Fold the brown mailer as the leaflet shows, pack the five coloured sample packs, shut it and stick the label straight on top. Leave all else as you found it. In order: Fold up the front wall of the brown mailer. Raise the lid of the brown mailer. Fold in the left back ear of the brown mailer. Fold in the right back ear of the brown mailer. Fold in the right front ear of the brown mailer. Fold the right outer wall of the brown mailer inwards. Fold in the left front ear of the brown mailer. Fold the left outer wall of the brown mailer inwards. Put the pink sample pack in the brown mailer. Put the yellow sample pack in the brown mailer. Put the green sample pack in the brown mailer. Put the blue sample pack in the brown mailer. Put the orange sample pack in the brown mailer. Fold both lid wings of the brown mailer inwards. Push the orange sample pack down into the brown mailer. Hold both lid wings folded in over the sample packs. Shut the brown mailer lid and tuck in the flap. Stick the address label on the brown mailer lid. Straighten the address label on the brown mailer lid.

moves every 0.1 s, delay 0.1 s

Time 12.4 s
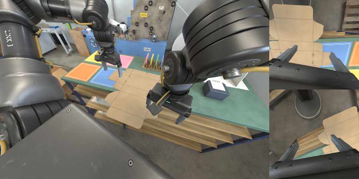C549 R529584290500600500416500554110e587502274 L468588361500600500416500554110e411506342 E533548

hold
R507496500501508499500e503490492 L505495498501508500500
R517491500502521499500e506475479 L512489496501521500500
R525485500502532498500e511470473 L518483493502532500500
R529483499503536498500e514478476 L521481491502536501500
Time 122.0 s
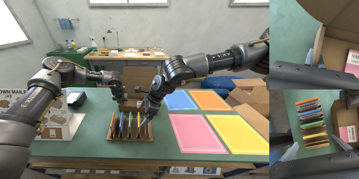C538 R511606324465594500501500600110e591515308 L476638380503593537600501491009e425544333 E506538

R489529500500498500494
R492520500501500500500
R495513500
R497507500
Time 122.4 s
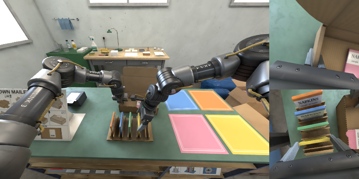C538 R507616323466594500498500600104e586523313 L476638380502593536600501491009e425544332 E506538

hold
hold
R500500501500500500490
hold
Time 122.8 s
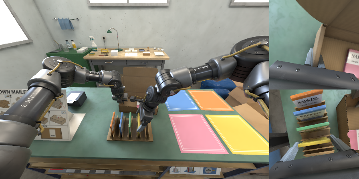C538 R506617323465594500499499600100e585524313 L476638380502593536600501491009e425544332 E506538

hold
hold
R500500500500500500492
hold
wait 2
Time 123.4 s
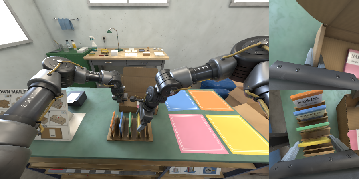C538 R506617323466594500499499600099e585524313 L476638380502593536600501491009e425544332 E506538

R500478501e501481492
R500456501e504466485
R500440503
R501442504499501499500
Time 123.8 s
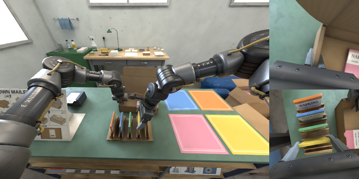C538 R506610323465594500499499600099e586518311 L476638380502593536600501491009e425544332 E506538

R503456512498509499500
R505471519497519498500
R506486524496527497500
R506493526496531496500
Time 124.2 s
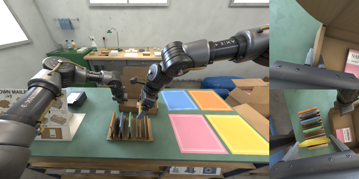C538 R507592327467594502510501600099e588508305 L476638380502593536600501491009e425544333 E506538

R506499527496532496500
R507500529497533496500e485498502
R508501529497532496500e483498502
R508501530497532496500
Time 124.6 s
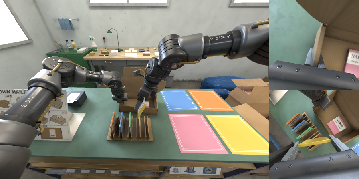C538 R510591337474596509549505587099e584507306 L476638380502593536600501491009e425544332 E506538

R507501529496532496500
R507501530496533496500
R507501529496532496500
R507501529497532496500
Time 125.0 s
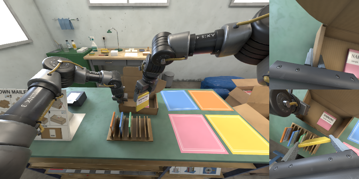C538 R513591348483598513581506558099e576508307 L476638380502593536600501491009e425544332 E506538

R507501528497532496500
R507502528497532496500
R506505525496532496500
R505511521496531496500
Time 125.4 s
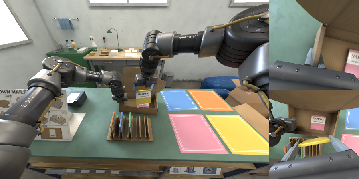C538 R515591358494599513598503520099e566511309 L476638380502593536600501491009e425544332 E506538

R504527516498521497500
R504544511499510498500
R503556505
R501557501
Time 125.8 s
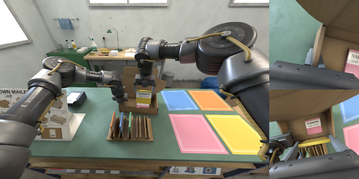C538 R517600365501599510600500490099e558519313 L476638380502593536600501491009e426544333 E506538

R500543500
R500527503501500500500
R501512509504500500500
R501508514508500500500
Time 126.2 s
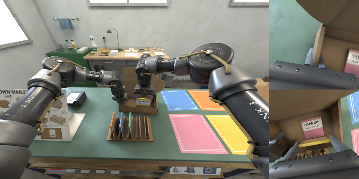C538 R517617365502599510599499490099e559530317 L476638380502593536600501491009e425544332 E506538

R502509520511500499500e501503501
R503515525514500498500e498506502
R503520527516500498500
R503525525517500497500
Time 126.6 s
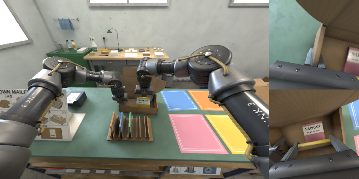C538 R518619372502598522599500490100e559531317 L476638380502593536600501491009e426544333 E506538

R502530522516499497500
R502531519516500498500
R502529514515500498500e504525505
R501524510513500499500e506525505
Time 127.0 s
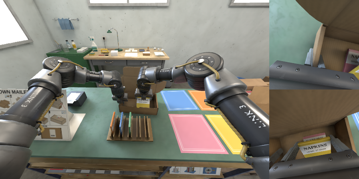C538 R519628380505591541599500490100e559537319 L476638380502593536600501491009e426544333 E506538

R500519506510499499500e504521504
R500515504508499499500
hold
R500505501
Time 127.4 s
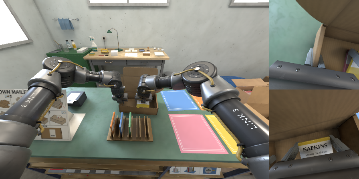C538 R519635383505585553599500490099e560545320 L476638380502593536600501491009e425544332 E506538

R500502501501500500500
hold
hold
R500501501500500500500
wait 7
R500501501500500500511
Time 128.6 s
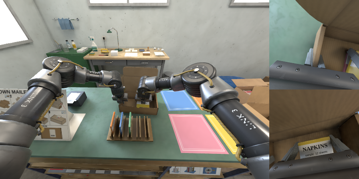C538 R519636383506584554599500490099e561545320 L476638380502593536600501491009e425544332 E506538

hold
hold
hold
R500495499
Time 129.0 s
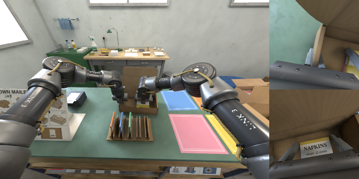C538 R519636383506584554599500490110e561545320 L476638380502593536600501491009e425544332 E506538

R499478493
R498460487501500500500
R497450481501498500500
R496452477500495499500
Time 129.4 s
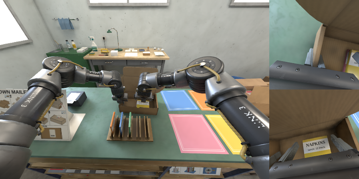C538 R518626380505584555600500490110e562540319 L476638380502593536600501491009e425544332 E506538

R495460475498485498500
R494469474496476497500
R494476472495470497500e532471489
R493478469496468497500
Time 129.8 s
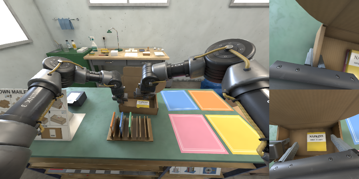C538 R517612370496585553599497511110e569527316 L476638380502593536600501491009e426544332 E506538

R492479467496468497500
R491480467496468497500
R490482468495468497500
R489486467496468497500
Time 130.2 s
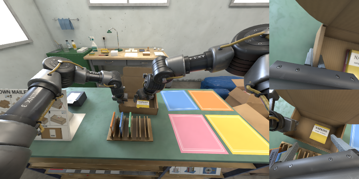C538 R514604358480588544586495550110e580518312 L476638380502593536600501491009e425544333 E506538

R488490467496468497500
R487495466496468497500e509493494
R485499466495468497500e504495496
R484502465496468497500e499496498
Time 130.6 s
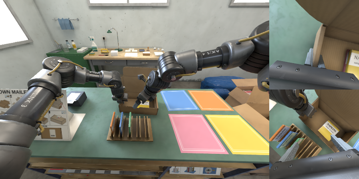C538 R509600345469591529558494581110e586514309 L476638380502593536600501491009e425544332 E506538

R482504465496468497500
R482506465496469497500
R482506465495469497500
R485505468496472497500
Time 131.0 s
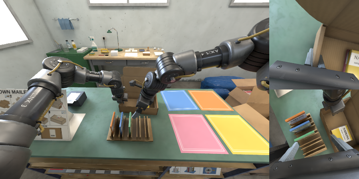C538 R503602332465593510520497598110e584513309 L476638380502593536600501491009e425544332 E506538

R490503480497481498500
hold
R499501499
hold
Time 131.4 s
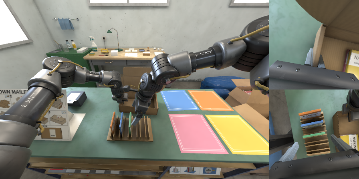C538 R500603325466594500498500600110e580514310 L476638380502593536600501491009e426544333 E506538

hold
R495509500
R488524498500501500500
R485534498
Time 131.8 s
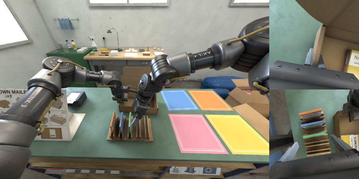C538 R498605324466594499498500600110e579514310 L476638380502593536600501491009e425544333 E506538

R486532499500501500494
R491524500
R494516500
R497509500
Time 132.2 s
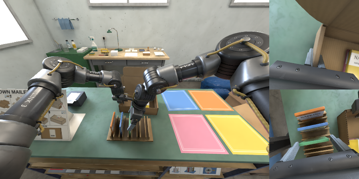C538 R494616323466594500499500600104e573522314 L476638380502593536600501491009e426544332 E506538

R499504501
hold
R500500501500500500490
R500500500
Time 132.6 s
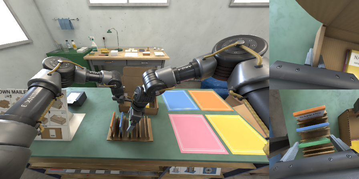C538 R493617324466594500500500600100e572524315 L476638380502593536600501491009e425544332 E506538

hold
hold
R500500501500500500492
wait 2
R500497501e500494498
R500479501
R500458501
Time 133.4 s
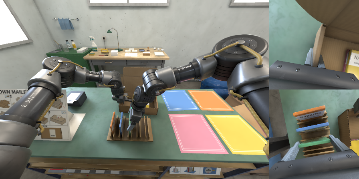C538 R493617324466594500500500600099e572524315 L476638380502593536600501491009e425544332 E506538

R500443502
R502443504500501500500
R505455510499508499500
R509470517497517498500
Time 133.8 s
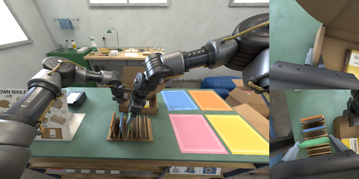C538 R494599324466594500500499600099e575512310 L476638380502593536600501491009e425544333 E506538

R512485523496526497500
R514493526496530497500e498494496
R515498527497531496500
R515500529497532496500
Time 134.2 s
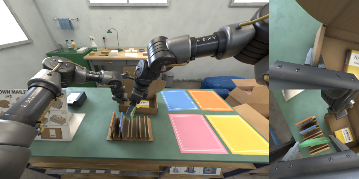C538 R498591331470595506528503596099e576507306 L476638380502593536600501491009e425544332 E506538

R516501529497531496500
R516501530496532496500
R516501529496532496500
R515501529496532496500
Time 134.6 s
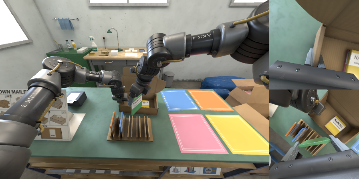C538 R504590342478597512565505576099e574507307 L476638380502593536600501491009e425544332 E506538

R516501529497531496500
R516501529497531496500
R516501529497531496500
R515501529496532496500
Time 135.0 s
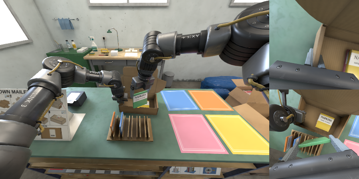C538 R510591353488598514590505543099e568509308 L476638380502593536600501491009e425544332 E506538

R514504526496532496500
R512510522497530496500
R511523518498522497500
R509537514499514498500
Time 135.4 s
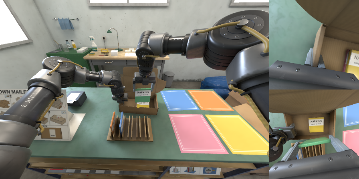C538 R515592363498599512600501503099e559514310 L476638380502593536600501491009e426544332 E506538

R506550507
R502554501
R500542500
R500526502
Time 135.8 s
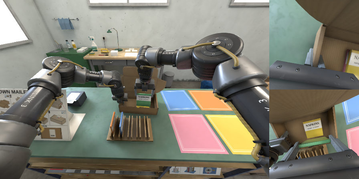C538 R517608366502599510600499490099e558525315 L476638380502593536600501491009e425544332 E506538

R501512508504500500500e500504502
R501508513507500499500
R502509520511500499500
R503515525514500498500
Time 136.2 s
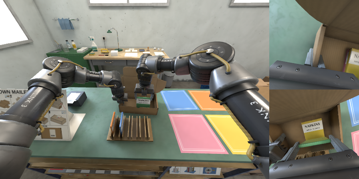C538 R517615368501599514600500490099e559529317 L476638380502593536600501491009e426544333 E506538

R503521527516500498500
R503526526516500497500
R502530522516500498500
R502531519516500498500
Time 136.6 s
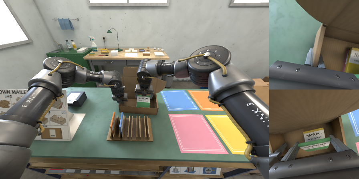C538 R518620377503595532599500490099e559532318 L476638380502594535600501491009e426544333 E506538

R501528515515500498500
R501524511513500499500
R500520506510499499500e505520504
R500515503508499499500e506517503
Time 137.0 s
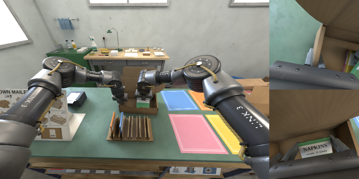C538 R519630383505588548599500490100e559539319 L476638380502593536600501491009e425544332 E506538

R500509502e504512502
hold
R500502501
hold
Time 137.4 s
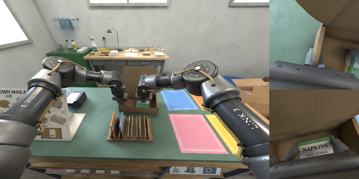C538 R519633384506584553600499490099e560544320 L476638380502593536600501491009e425544332 E506538

hold
R500501501500500500500
hold
hold
hold
R500500501500500500500
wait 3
R500501500500500500511 L500502501503500500515
L501501502
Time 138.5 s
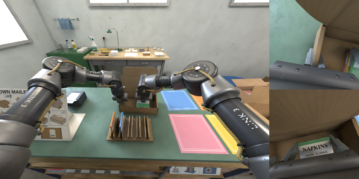C538 R519633384506584554600499490099e560544320 L476638380502593536600501491009e425544332 E506538

L502501502
L501498500
L500482495
R500496499 L499463489
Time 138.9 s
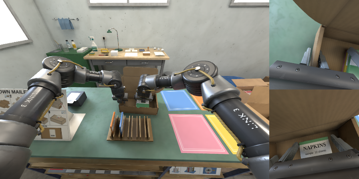C538 R519633384506584554600499490110e561544320 L476637380502593537600501491024e426544332 E506538

R499478493501500500500 L497448487
R498458485501499500500 L495446487501501500520
R497449477500494500500 L491449492501508499500
R496453471499487499500 L489454497502516498500e467472484
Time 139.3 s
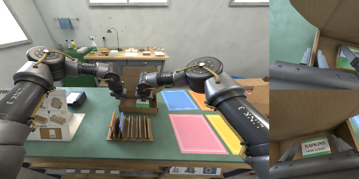C538 R519626381505584554600500491110e562538319 L475621376503592539600501491024e421533329 E506538

R493462466497478498500 L484459503503523497500e457478481
R491469463496471497500 L482461507504526497500
R491473460496467496500 L480462509504527496500
R490475459496466496500 L481464511504527496500
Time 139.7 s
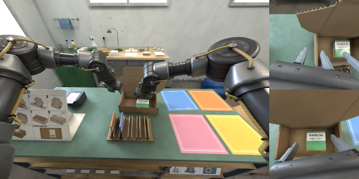C538 R516611369494585552599497515110e572524315 L470605376516590540594499465044e407524322 E506538

R488478458496466497500e525477486 L482468516504527496500
R485482459495466497500 L484475522504527496500
R481488460495465497500 L486483530504528496500
R475493462495465497500 L489490535504528496500
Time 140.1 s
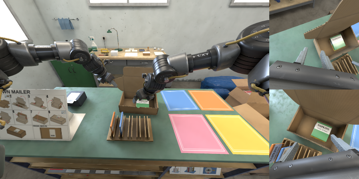C538 R512602354478588542583494556110e582515310 L463592382534587536576497435044e394523316 E506538

R471499463495466497500 L491496540503527496500
R467502464495466496500 L493498540503525496500
R466504464496466496500 L495499528503517497500
R466505465496466497500e475500503 L498499512502508499500
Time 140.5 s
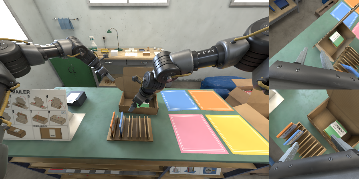C538 R502600340467591524550495587110e581514309 L459589396549584524548497412044e399526320 E506538

R465505463496466497500
R467504465496468497500
R478503477497479498500
R490502490
